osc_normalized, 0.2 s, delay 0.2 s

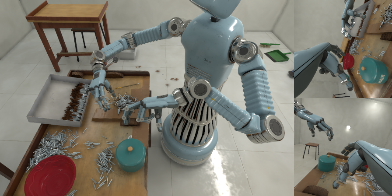R 586 -168 172, -10 55 -83, 71 62 32, 108, tips 16 23 126, 26 155 127, 7 155 127, -10 63 72, -21 61 63. L 591 71 230, 47 23 -85, -55 83 -7, 108, tips 16 -24 127, 25 -154 128, 7 -155 128, -9 -63 70, -20 -61 62. Camera 856 366 782, -48 -50 -72, -72 69 0

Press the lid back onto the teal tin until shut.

[-0.001, -0.002, 0.000, 0.000, 0.000, -0.001, -1.00, 0.000, 0.000, 0.000, 0.000, 0.000, 0.000, 0.000, 0.000, 0.000, 0.000, 0.000, 0.000, 0.000, 0.000, 0.000, 0.000, -0.002, 0.000, -0.006, 0.001, -0.001, -1.00, 0.000, 0.000, 0.000, 0.000, 0.000, 0.000, 0.000, 0.000, 0.000, 0.000, 0.000, 0.000, 0.000, 0.000, 0.000]
